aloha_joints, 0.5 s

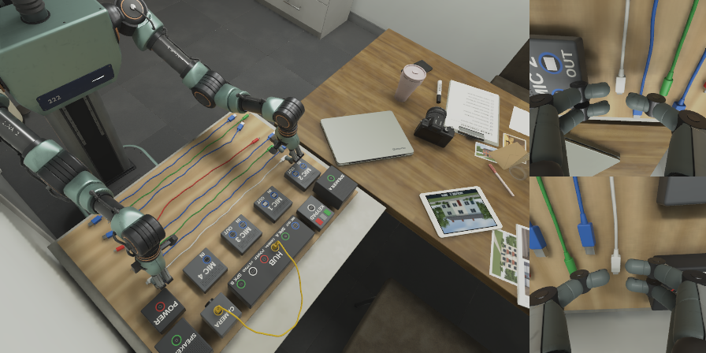R joints 58 -12 49 -14 -107 2, 663 -153 44, 1 -13 -99, 100 7 0, 16, tips 0 -17 130, 12 16 130, -12 16 130. L joints 50 18 63 4 -112 -8, 622 418 46, 0 13 -99, -100 -7 0, 17, tips 0 18 130, 12 -16 131, -12 -16 131. Torso joints 558. Base. Camera 1019 -178 1006, -33 42 -84, 70 71 8
[0.869, 0.309, 1.095, 0.077, -1.956, -0.136, 0.13, 0.000, 0.018, 0.130, 0.012, -0.016, 0.131, -0.012, -0.016, 0.131, 1.009, -0.207, 0.849, -0.249, -1.872, 0.031, 0.13, 0.000, -0.017, 0.130, 0.012, 0.016, 0.130, -0.012, 0.016, 0.130, 0.558, 0.000, 0.000, 0.000]

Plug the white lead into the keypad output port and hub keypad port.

[0.771, 0.308, 1.157, 0.098, -1.883, -0.123, 0.13, 0.000, 0.018, 0.129, 0.012, -0.017, 0.131, -0.012, -0.016, 0.131, 0.954, -0.175, 0.856, -0.162, -1.820, 0.124, 0.13, 0.000, -0.018, 0.130, 0.012, 0.016, 0.131, -0.012, 0.016, 0.130, 0.558, 0.000, 0.000, 0.000]
